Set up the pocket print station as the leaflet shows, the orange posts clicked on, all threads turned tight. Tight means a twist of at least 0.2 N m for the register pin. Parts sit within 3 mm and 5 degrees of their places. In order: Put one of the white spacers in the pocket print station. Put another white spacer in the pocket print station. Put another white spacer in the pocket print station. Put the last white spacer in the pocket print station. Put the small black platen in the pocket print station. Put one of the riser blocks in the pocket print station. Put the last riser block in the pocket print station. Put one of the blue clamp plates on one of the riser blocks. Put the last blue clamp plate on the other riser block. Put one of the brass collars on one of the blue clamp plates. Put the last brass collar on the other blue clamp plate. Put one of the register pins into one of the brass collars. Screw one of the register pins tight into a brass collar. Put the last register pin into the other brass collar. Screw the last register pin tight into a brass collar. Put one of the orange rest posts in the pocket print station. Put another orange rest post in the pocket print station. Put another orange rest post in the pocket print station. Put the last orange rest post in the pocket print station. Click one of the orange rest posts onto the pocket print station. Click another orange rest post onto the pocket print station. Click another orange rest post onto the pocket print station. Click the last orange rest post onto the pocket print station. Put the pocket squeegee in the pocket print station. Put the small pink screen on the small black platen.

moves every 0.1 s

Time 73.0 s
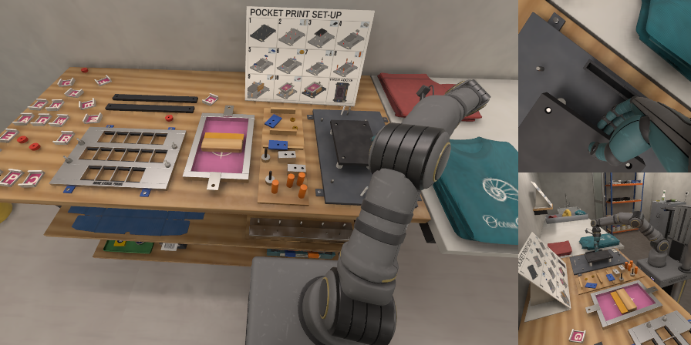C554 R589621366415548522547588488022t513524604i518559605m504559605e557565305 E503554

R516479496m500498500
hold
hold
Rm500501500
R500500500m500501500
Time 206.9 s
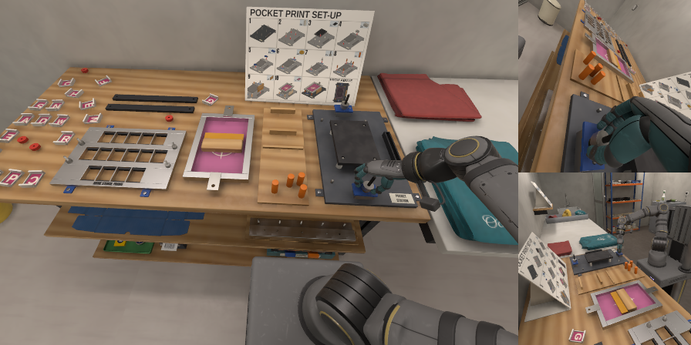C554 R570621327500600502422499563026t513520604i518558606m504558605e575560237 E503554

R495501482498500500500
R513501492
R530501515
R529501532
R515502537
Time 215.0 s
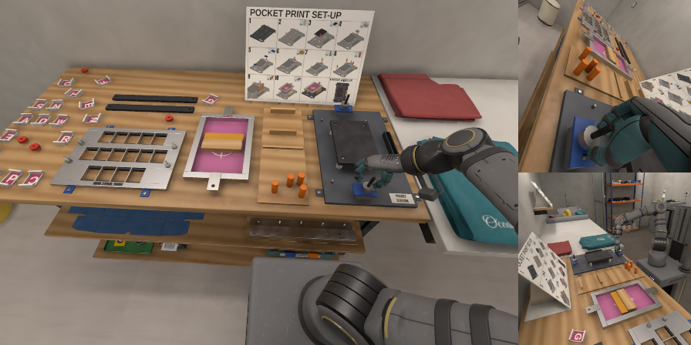C554 R571622330500600501422500563028t508517604i517558605m503558605e575558241 E503554

R496501469
R519501496t504506500
R532502523t501502500
R522502535
R505502532
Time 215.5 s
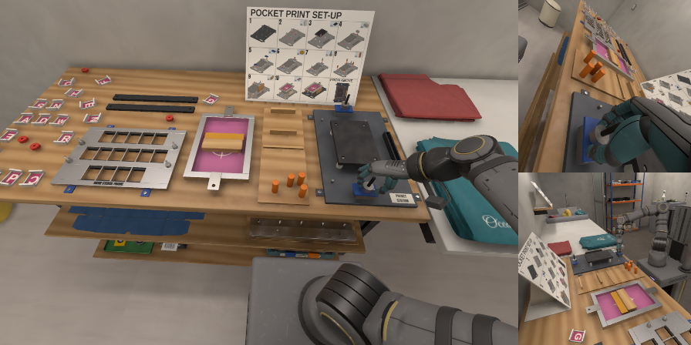C554 R574622328499600500422499563027t513521604i518562606m504560606e576558241 E503554

R482501505e497498500
R468501479t500499500
R478501465
R496501469t505503500
R519501496t505507499
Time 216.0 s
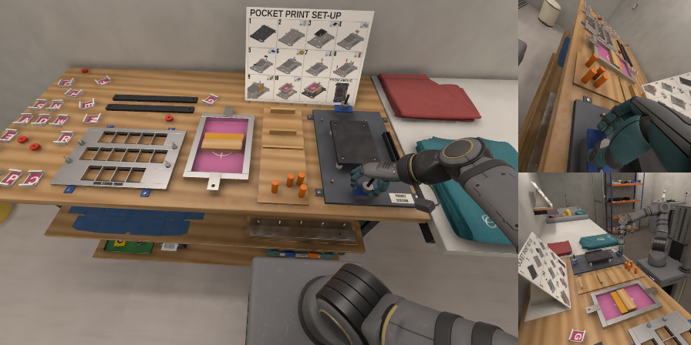C554 R568622324500600501422499563027t512518605i517558605m503558605e573559236 E503554

R532502522t501503500
R522502535t500501500
R505502531
R482501506
R468501479
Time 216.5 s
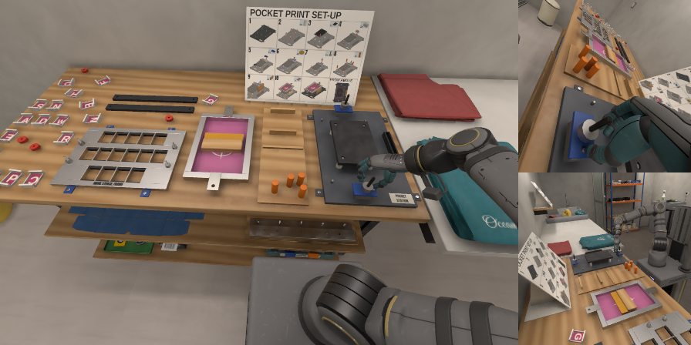C554 R573622332499600500422499563025t513521604i517558605m503558605e576557244 E503554

R478501466
R496502469
R518501495t507507500
R532502522t502502500
R522501535
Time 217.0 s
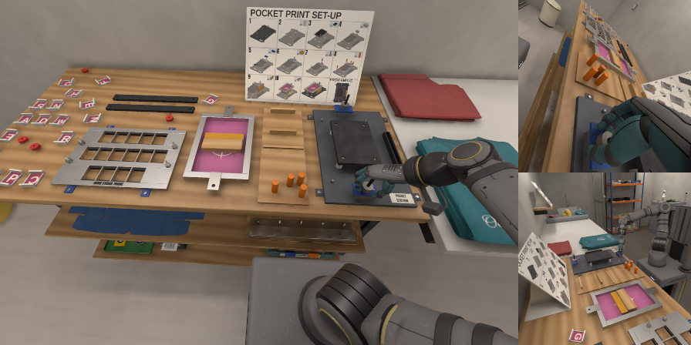C554 R571622324499600501422499563026t513520605i517558605m504560606e574558238 E503554

R505502532
R483501505t499500500e496498500
R468501479e487503472
R479501465
R496501469t506503500
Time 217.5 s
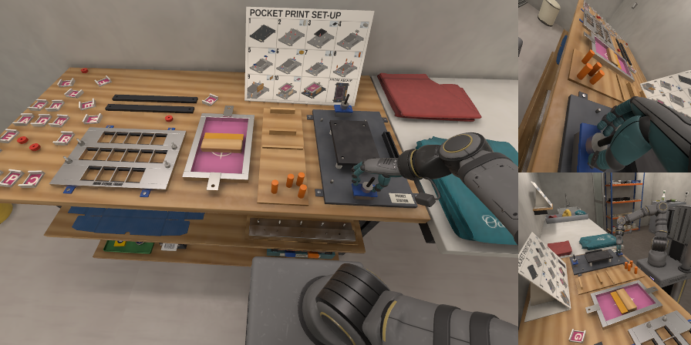C554 R568622327500600501422499563030t508515605i517558605m503558605e573558238 E503554

R518501496t507507499
R532502522t502502500
R522502535
R505502531
R482501505
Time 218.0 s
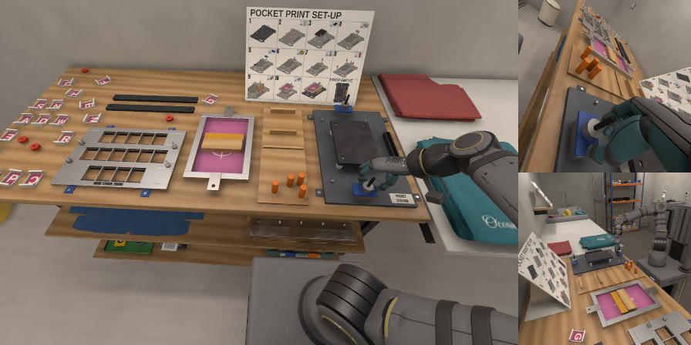C554 R575622331499600500422499563025t513521605i518559605m503558605e576558243 E503554

R468501479
R478501466
R496502469
R519501496t506507499
R532501522t502502499
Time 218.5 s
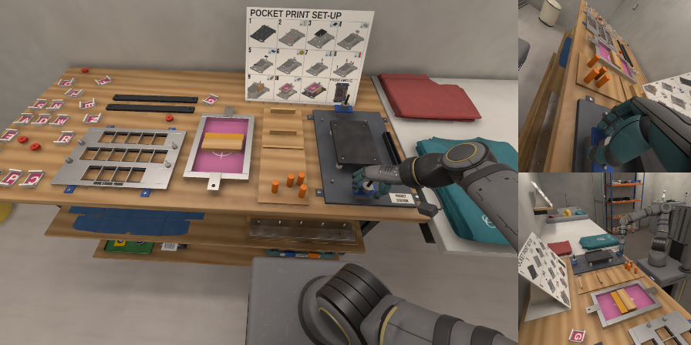C554 R570622324500600501423499563025t513520605i517558605m503558605e572559235 E503554

R522501535t500501500
R507501532t499499500
R494501511
R487501490500498499500
R490502483500485499500
